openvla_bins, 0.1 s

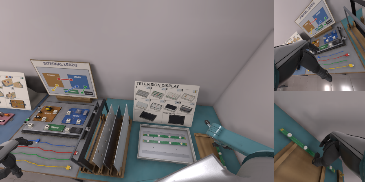R 500 332 669, 7 71 70, 99 4 -15, 16, tips 17 25 106, 17 69 108, 6 43 74. L -448 265 449, 0 71 70, 35 66 -67, 96, tips 15 12 123, 21 -106 124, 4 -106 125. Base. Head -20 45. Camera 751, 0 -71 -70

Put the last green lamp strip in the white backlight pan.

128 133 132 128 128 128 41 128 128 128 128 128 128 128 128 128 128 128 128 128 128 128 255 128 128 128 128 128 128 128 128 128 128 128 128 128 128
